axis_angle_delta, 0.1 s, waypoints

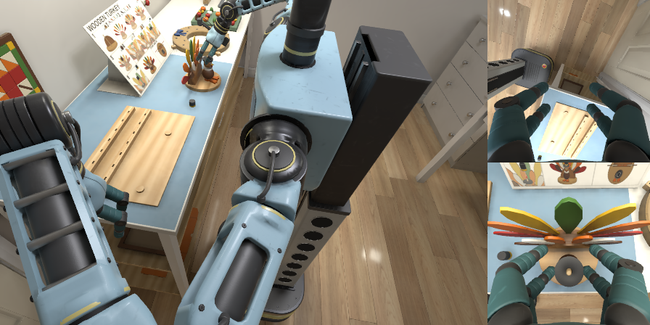R 377 -561 908, 48 -1 -88, 0 -100 1, 58, tips 19 -37 131, 19 37 131, -19 29 131, -19 -28 131. L 352 306 1039, 0 0 -100, 94 35 0, 58, tips 19 37 131, 19 -37 131, -19 -37 131, -19 36 131. Base. Camera 105 484 1468, 3 -66 -75, -99 -14 8

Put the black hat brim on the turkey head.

right position: 0.0 0.0 0.1; rotation: 0.88 0.47 0.01 1.0; gripper: 5.9; thumb: 0.0 0.0 0.0; index: 0.0 0.0 0.0; middle: 0.0 -0.1 0.0
left position: 0.0 0.1 0.0; rotation: -1.00 -0.04 -0.02 0.1; gripper: 5.7; thumb: 0.0 0.0 0.0; index: 0.0 0.0 0.0; middle: 0.0 0.0 0.0; ring: 0.0 0.0 0.0
base: 0.0 0.0 0.0
